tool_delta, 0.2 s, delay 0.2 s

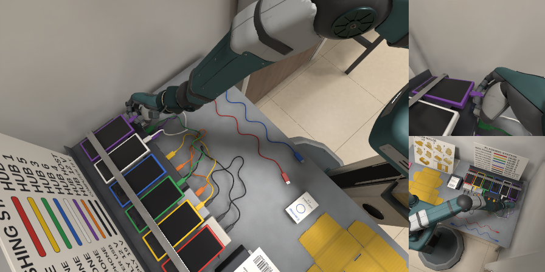R -252 608 248, -56 69 -46, -63 1 78, 0, tips 16 38 105, 18 60 109, 7 45 63. Base. Camera 719, -5 95 31, 100 5 0

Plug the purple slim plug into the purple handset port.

R504497505500500499500t505517490i504481488m500500500 B500500500
